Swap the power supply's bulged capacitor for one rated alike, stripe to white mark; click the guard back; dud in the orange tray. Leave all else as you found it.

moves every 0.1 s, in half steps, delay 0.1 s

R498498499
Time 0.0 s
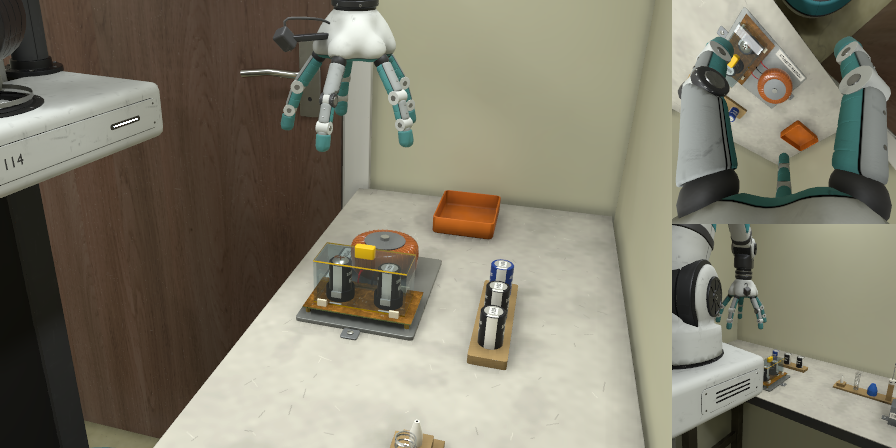C524 R506562470500600500544500590158t500410647i585472647m553573647r447573647l415472647e422443458

B504504500
B514512500
R500500500 B524522500
B530527500
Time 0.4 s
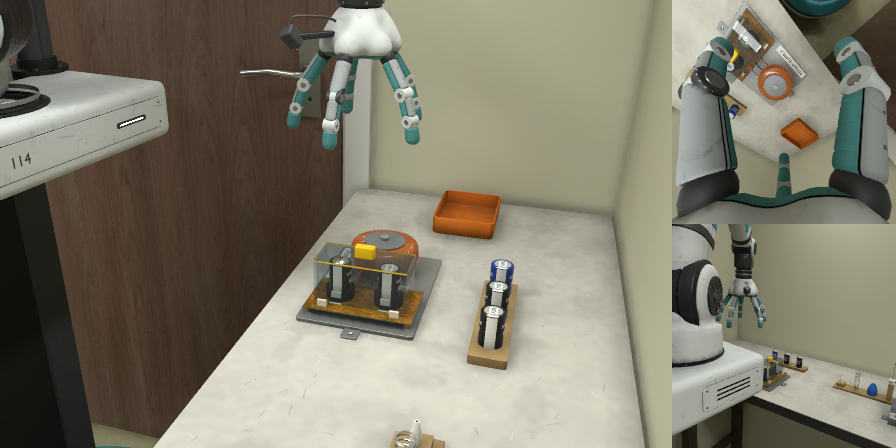C524 R510561471500600500544500590158t500410647i585472647m553573647r447573647l415472647e425443459

B528526500
B519518500
hold
hold
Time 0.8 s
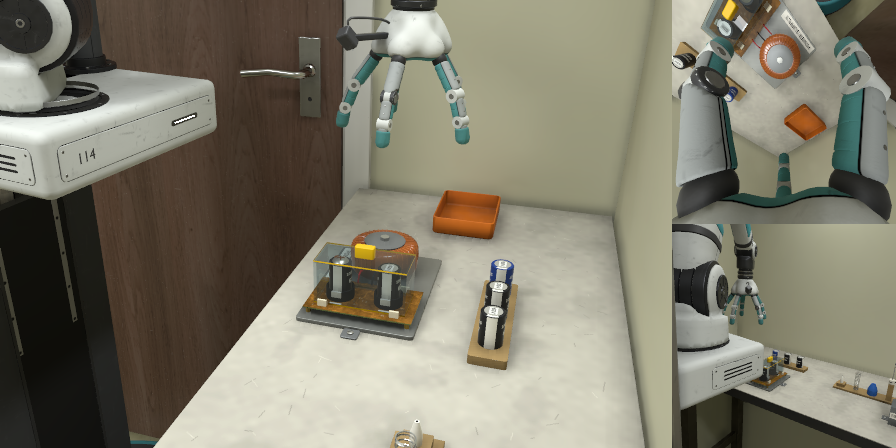C524 R526562475499600500544501590158t500410647i585472647m553573647r447573647l415472647e440443463

hold
hold
hold
hold
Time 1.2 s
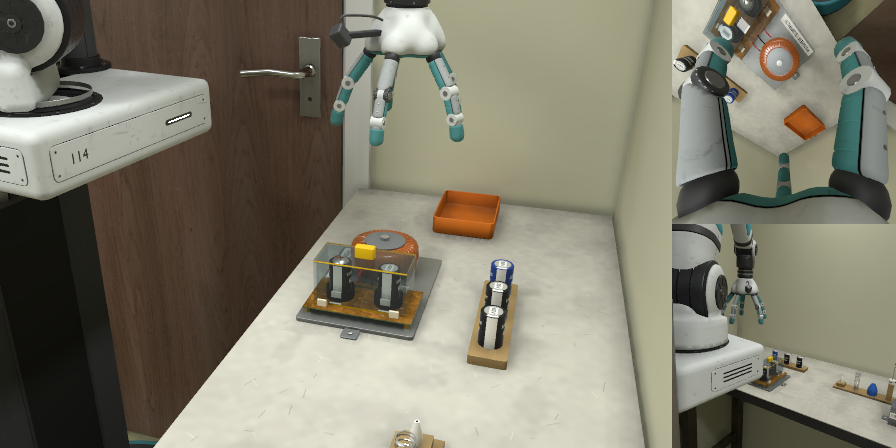C524 R524562475500600500544500590158t500410647i585472647m553573647r447573647l415472647e439443463

hold
hold
R488510479500498500500t500503500i497501500m498498500r502498500l503501500
R482524460500496500500t500506500i494502500m496495500r504495500l506502500
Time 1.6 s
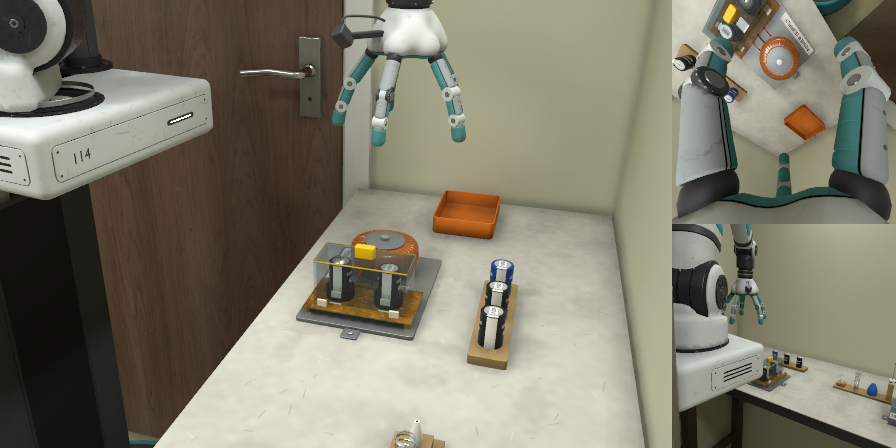C524 R524562475500600500544500590158t500410647i585472647m553573647r447573647l415472647e440443463

R477532450500494500500t500509500i491503500m495493500r505493500l509503500
R474532447501492498500t500510500i491503500m494492500r506492500l509503500
R472532446501492498500t500509500i490503500m494491500r506491500l510503500
R474532445500494500500t500507500i490503500m494491500r506491500l510503500
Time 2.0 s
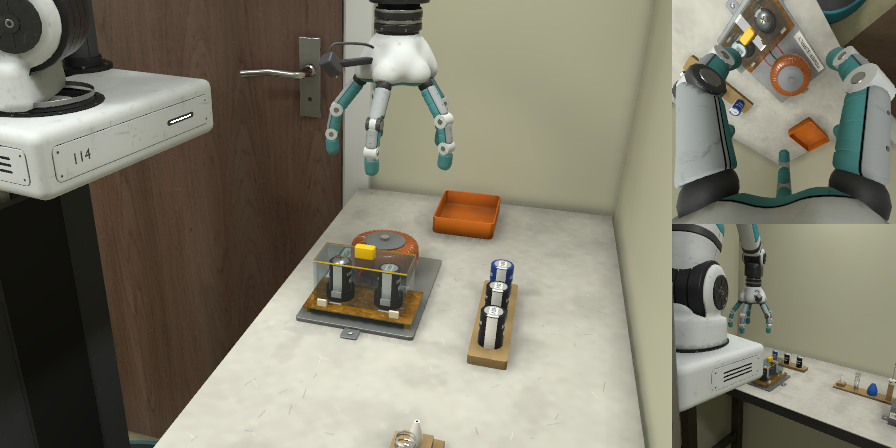C524 R519569464500600501539500592142t500421647i575476647m546564647r454564647l425476647e439443460

R474534445498494499500t500505500i490503500m494491500r506491500l510503500
R474534447498494499500t500505500i490504500m494491500r506491500l510503500
R474534447500494500500t500506500i490504500m494491500r506491500l510504500
R474534447500494500500t500507500i490504500m493491500r507491500l510504500
